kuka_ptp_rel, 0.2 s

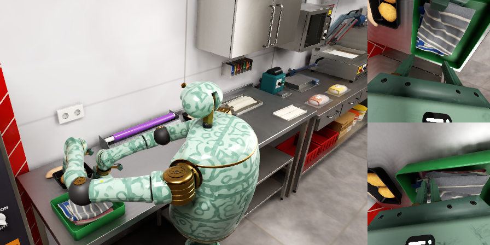R joints 65 -1 -81 52 75 -84 14, 558 12 65, 28 3 -96, -88 40 -24, 10. L joints 84 28 -86 79 -135 93 90, 575 153 207, 26 -3 -97, -88 40 -25, 70. Torso joints 522. Base. Camera -271 948 1105, 33 -81 -48, -92 -39 3

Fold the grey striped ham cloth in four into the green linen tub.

R: PTP_REL {A1 -0.02, A2 -0.19, A3 0.02, A4 -0.42, A5 -0.05, A6 0.18, A7 -0.26}
R: GRIP(8.4)
